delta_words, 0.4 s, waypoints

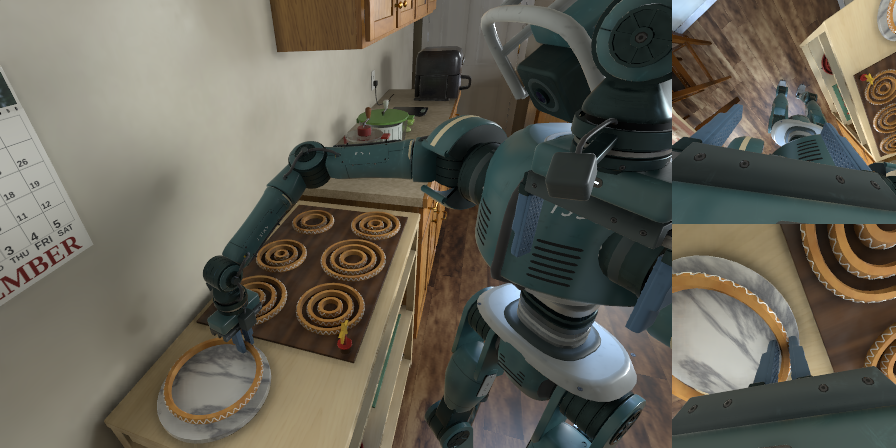R -260 667 577, 0 100 0, 53 -1 85, 15. L 210 244 273, 0 100 0, -43 0 90, 110. Base. Camera 715, -4 53 85, 100 7 0

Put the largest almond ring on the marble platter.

R left 2 down 14 away 1 tipaway 0 close 6 L right 0
